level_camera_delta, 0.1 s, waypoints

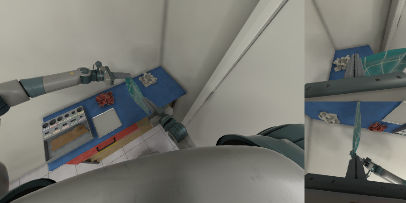R -39 536 340, -58 21 78, -80 -1 -60, 2. L -162 533 540, 79 42 44, 49 -1 -87, 2. Base. Head -12 58. Camera 1608, 0 85 53, 100 0 0

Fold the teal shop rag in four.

R502499496502500501498 L501500493502497501498 B500500500 E499499
